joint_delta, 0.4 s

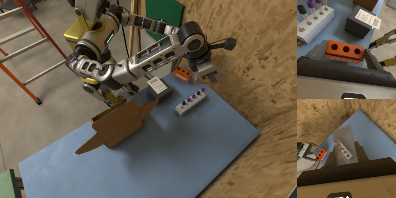R joints 114 23 -76 45 -91 86 1, 647 -190 1232, 53 23 -82, 40 -92 0, 44. L joints 71 16 -52 39 -71 96 -87, 557 66 948, -26 -78 -57, -95 32 0, 101. Torso joints 380. Base. Camera 533 -597 1656, -16 48 -86, 95 30 -1

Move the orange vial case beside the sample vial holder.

R500500500501500500500490 L482484492462491489455490 B500500500
